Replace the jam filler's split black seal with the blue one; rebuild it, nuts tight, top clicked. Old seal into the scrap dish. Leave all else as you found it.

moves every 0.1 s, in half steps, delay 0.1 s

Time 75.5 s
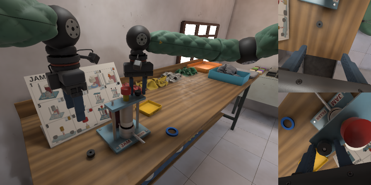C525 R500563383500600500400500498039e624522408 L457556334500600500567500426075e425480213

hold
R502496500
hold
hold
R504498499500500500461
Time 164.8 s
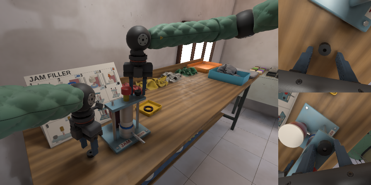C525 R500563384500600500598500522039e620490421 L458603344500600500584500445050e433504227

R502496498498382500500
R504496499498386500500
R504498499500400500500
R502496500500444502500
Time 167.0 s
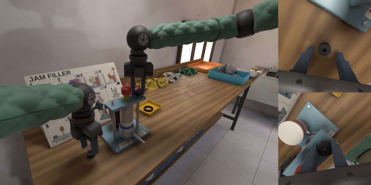C525 R501563384500600500599500490028e621494420 L458603344500600500584500445050e433504227

R500498498500616500500
R500498498500620500500
R500498498500618500500
R500498498500618500500
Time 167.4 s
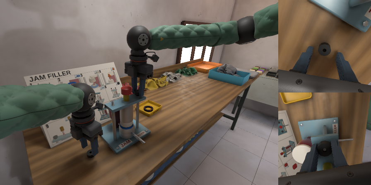C525 R501563384500600500560500420028e622501418 L458603344500600500584500445050e433504227

R500498498500616500500
R500498498500616500500
R500498500500620500500
R500498500500624500500
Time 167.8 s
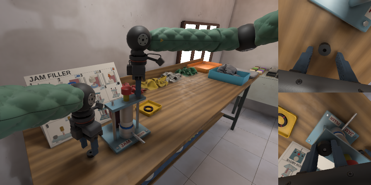C525 R501563383500600500482500402028e623509415 L458603344500600500584500445050e433504227

R500498500500624500500
R500498500500622500500
R500498500500624500500
R500498500500626500500
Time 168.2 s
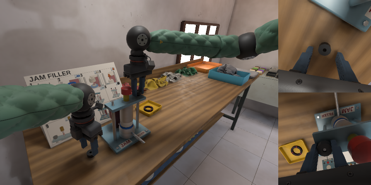C525 R501564383500600500414500450028e624518410 L457603344500600500584500445050e433504227

R500498500500626500500e492558460
R500498500500624500500
R502498500500622500500
R502498500500624500500
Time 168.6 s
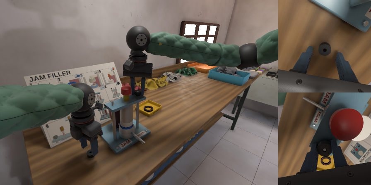C525 R500564383500600500406500535028e624529403 L457603344500600500584500445050e433504227

R502498500500592500500
R502498500500546500511
R502498500500512500500
hold
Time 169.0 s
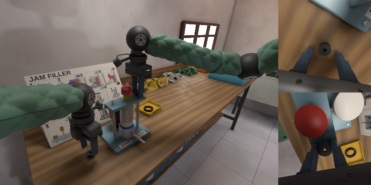C525 R500564383500600500437500577028e623535398 L458603344500600500584500445050e433504228

hold
hold
R504496501500470500500
R504496501500424500500
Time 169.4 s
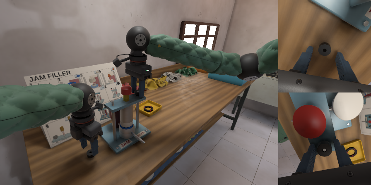C525 R500564383500600500436500577039e623534399 L457603344500600500584500445050e433504228

R504496501500392500500
R504498501500380500500
R502496500500380502500
R502496500500380502500
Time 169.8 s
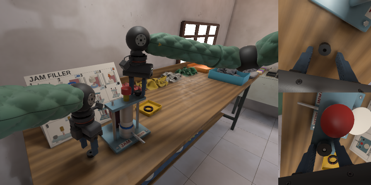C525 R500564383501600500401500512039e624523407 L458603344500600500584500445050e433504228

R502496498500380500500
R504496499500378500500
R504496501500380500500
R504496501498378500500
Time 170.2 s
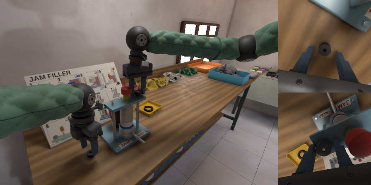C525 R500564383500600500425500433039e624513412 L457603344500600500584500445050e433504227

R502496498500378500500
R502498498500382500500
R502498498500382500500
R502496500498380500500
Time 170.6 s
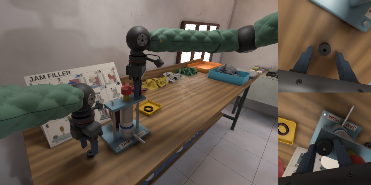C525 R500564383500600501503501400039e622505416 L458603344500600500584500445050e433504227

R504496501498382500500
R504496501500382500500
R502496500500382502500
R502496498500380500500
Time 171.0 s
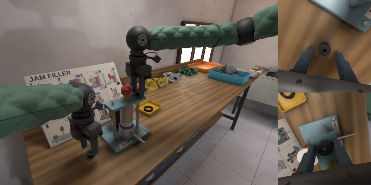C525 R500564384500600501577500436039e621497419 L458603344500600500584500445050e433504227

R502498498500380500500
R502496498500380500500
R504498499498382500500
R504496501500382500500
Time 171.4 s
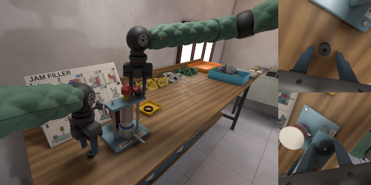C525 R500564383500600500599500516039e620490421 L458603344500600500584500445050e433504227

R502498500500410500500
R502496498500454500500
hold
hold
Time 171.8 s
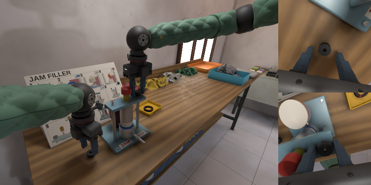C525 R500564383500600500578500563039e619487422 L458603344500600500584500445050e433504227

hold
R504498501500500500461
hold
hold
R502496498
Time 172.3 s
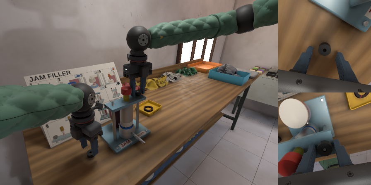C525 R500564384500600500578500563029e619487422 L458603344500600500584500445050e433504227

hold
hold
R502496498500524500500
R502496498500568500500
R502496498500602500500
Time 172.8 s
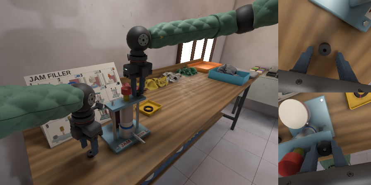C525 R500564384500600500584500554028e620489422 L458603344500600500584500445050e433504227

R502496498500618500500
R502496498500618500500
R502496498500622500500
R500496498500620500500
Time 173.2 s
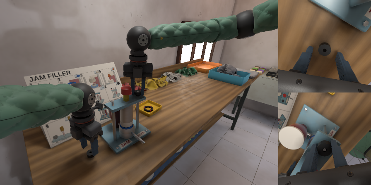C525 R501564384500600500597500475028e621495420 L458603344500600500584500445050e433504227

R500496498500622500500
R500498498500620500500
R500498498500620500500
R500498498500620500500
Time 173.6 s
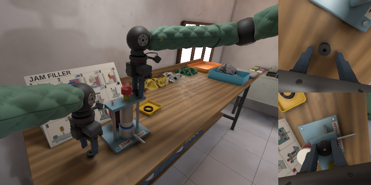C525 R501564384500600500545500411028e622503417 L458603344500600500584500445050e433504227

R500498498500622500500
R500498500500618500500
R500498500500618500500
R500498500500606500500
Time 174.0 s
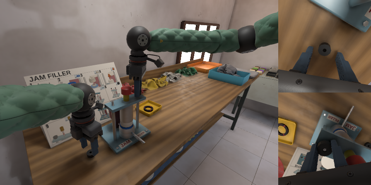C525 R501564383500600500461500408028e623511414 L458603344500600500584500445050e433504227

R500498500500576500500
R500496500500552500500
R500496500500542500500
R500496500500540500500
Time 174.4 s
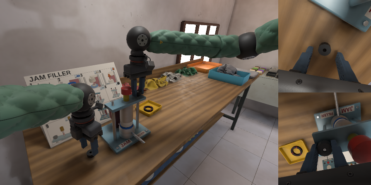C525 R501564383500600500421500439028e624516411 L458603344500600500584500445050e433504227

R500496500500540500500
R500498500500554500500
R502498500500584500500
R502498500500608500500
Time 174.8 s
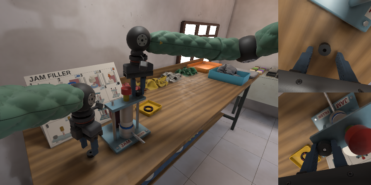C525 R501564383500600500404500470028e624520409 L458603344500600500584500445050e433504228

R502498500500620500500
R502498500500620500500e488558458
R502498500500622500500
R502498500500598500500
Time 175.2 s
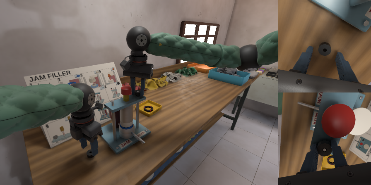C525 R500564383500600500414500551028e624531401 L457603344500600500584500445050e433504227

R502498500500558500500
R502498500500518500511
hold
hold
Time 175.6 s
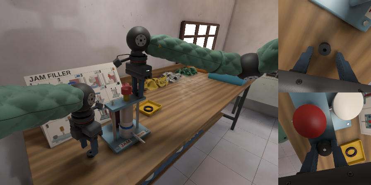C525 R500564383500600500437500578039e623535399 L458603344500600500584500445050e433504228

hold
R502496498500478500500
R502496498500434500500
R504496501500396500500
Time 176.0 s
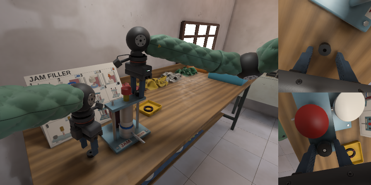C525 R500564383500600500423500564039e623532401 L458603344500600500584500445050e433504228

R504496501500380500500
R504496501500378500500
R504496501500382500500
R502496500498382500500
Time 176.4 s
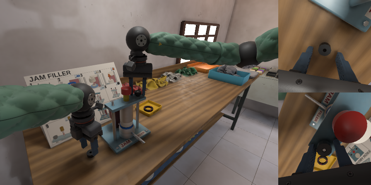C525 R500564384500600501401501484039e624521408 L458603344500600500584500445050e433504227

R502496498498380500500
R502498498500378500500
R504498499500382502500
R502496500500380500500
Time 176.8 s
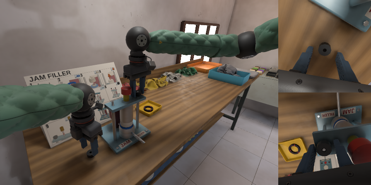C525 R500564383500600501448501415039e623511413 L457603344500600500584500445050e433504227

R504496501498382500500
R502496500498382500500
R504496501500382500500
R502496500500378502500
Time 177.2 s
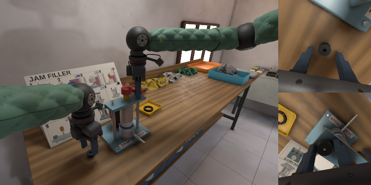C525 R500564384500600501530500405039e622503417 L458603344500600500584500445050e433504227

R504498499500382500500
R502496498500380500500
R502496498500378500500
R502496498498382500500
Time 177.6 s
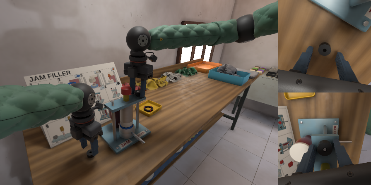C525 R500564383500600500591500460039e621495420 L458603344500600500584500445050e433504227

R502496500500380500500
R502498498500382500500
R504498499500382500500
R504498499500402500500
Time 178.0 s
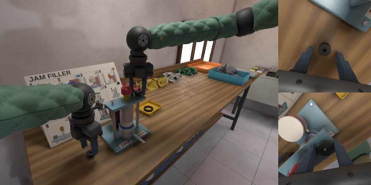C525 R500564383500600500590500543039e620489422 L458603344500600500584500445050e433504227

R502496500500446500500
hold
hold
hold
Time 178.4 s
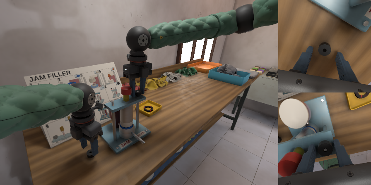C525 R500564383500600500578500563039e619487422 L458603344500600500584500445050e433504227

R504498499500500500461
hold
hold
hold
R502496498500518500500
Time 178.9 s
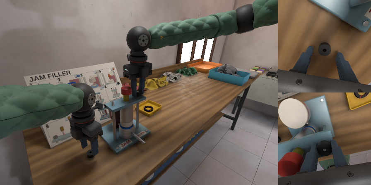C525 R501564384500600500578500563028e619487422 L458603344500600500584500445050e433504227

R502496498500562500500
R502496498500600500500
R502496498500618500500
R502496498500620500500
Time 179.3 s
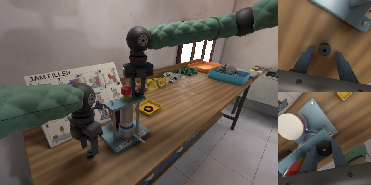C525 R501564384500600500599500510028e620491421 L458603344500600500584500445050e433504227

R502496498500622500500
R500496498500620500500
R500496498500620500500
R500496498500620500500
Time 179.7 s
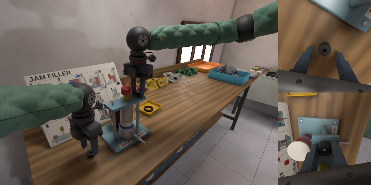C525 R501564384500600500573500431028e622499419 L458603344500600500584500445050e433504227

R502496500500620500500
R502496500500620500500
R502496500502618500500
R500496500502618500500
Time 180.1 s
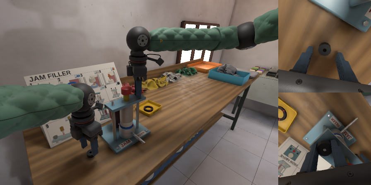C525 R501564383500600500496500400028e623506416 L458603344500600500584500445050e433504227

R500496498500618500500
R500496500500618500500
R502496500500606500500
R502496500500588500500
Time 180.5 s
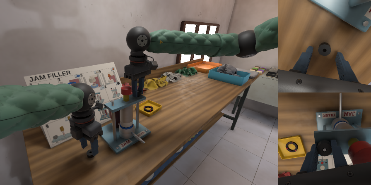C525 R501564383500600500424500434028e624514412 L458603344500600500584500445050e433504227

R502496500500568500500
R502496500500550500500
R502496500500530500500
hold
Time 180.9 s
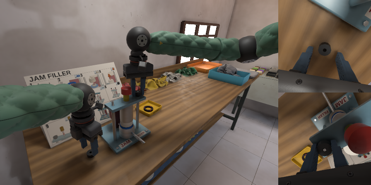C525 R501564383500600500406500467028e624518410 L458603344500600500584500445050e433504227

hold
R502496500500506500500
R502496500500530500500
R502496500500550500500
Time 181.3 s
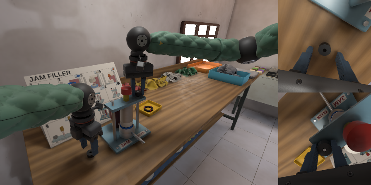C525 R501564383500600500403500476028e624520409 L458603344500600500584500445050e433504227

R502496500500540500500
hold
hold
R502496500500504500500
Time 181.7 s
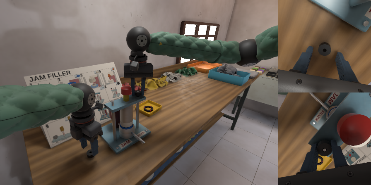C525 R501564383500600500400500492028e624521408 L458603344500600500584500445050e433504227

hold
R502496500500504500511
hold
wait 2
R502496498
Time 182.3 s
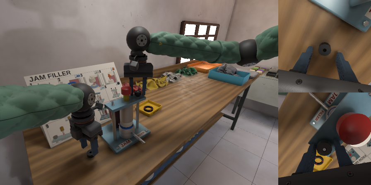C525 R500564384500600500400500493039e624521408 L457603344500600500584500445050e433504227

R502482498 L504508501
R504466499 L504522501
R510464497 L504530501
R518470499 L502526500
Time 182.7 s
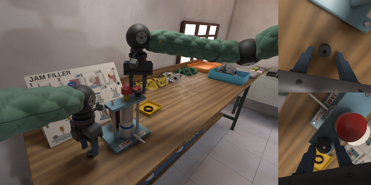C525 R500560384500600500400500494039e624520409 L458606345500600500584500445050e434506228

R540468502 L502516498
R565460510 L502504498500500502500
R586464519
R599474527
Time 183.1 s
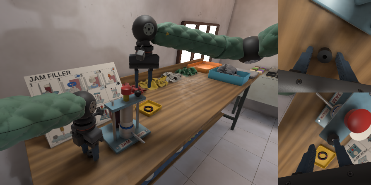C525 R510553385500600500400500494039e634517412 L458610345500600500584500445050e435507229

R606484536
R601490539
R601496539
R601498539
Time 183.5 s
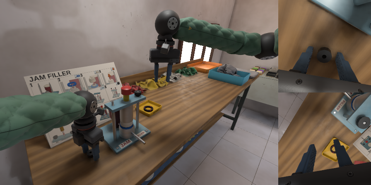C525 R531551392500600500400500493039e657513415 L458609345500600500584500445050e435507229

R600494535
R595492530
R580488522
R555488510
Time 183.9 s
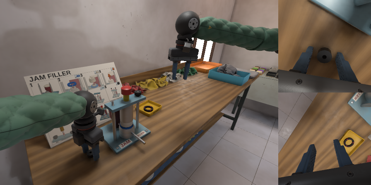C525 R551550399500600500400500493039e677507415 L458609345500600500584500445050e435507229

R528492502
R510494499
hold
L500498498500500500460
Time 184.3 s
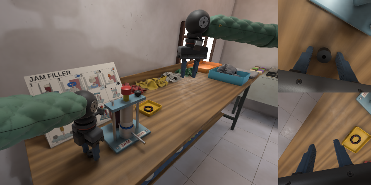C525 R556549400500600499400500493039e681505414 L458609345500600500584500445050e435507229

L500496498500500500460
L500496498500500500460
L500496498500500500460
L502498498500500500490
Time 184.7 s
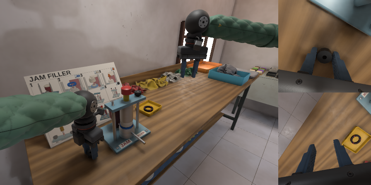C525 R556549400500600499400500494039e681505414 L458609345500600500584500445028e435507229

L500498498500500500490
L501498496500500500490
hold
hold
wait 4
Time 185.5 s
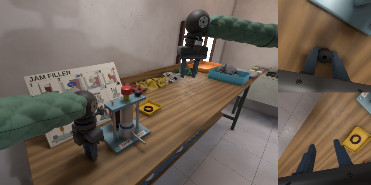C525 R556549400500600499400500493039e681505414 L458609345500600500584500445028e435507229

hold
R499496496
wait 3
L500478498500492500500
L500456498500480500500
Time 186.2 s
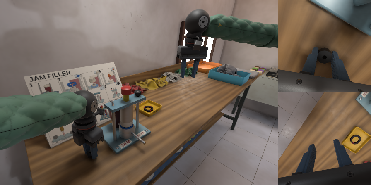C525 R556549400500600499400500493039e681505414 L458608345500600500585500447028e435507229

L500428498500450500500e492484497
L502410500500420500500e493484493
L506396503500402500500e493484495
L511392508500394500500e496490501
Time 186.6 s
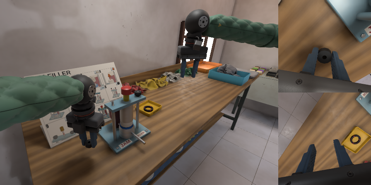C525 R556548400500600499400500493039e681505414 L458591345500600500600500494028e433503225

L516394513500392500500e498496512
L523394522500390500500e501498522
R500498498 L530398529500390500500e503500533
L535404535500392500500e507504546
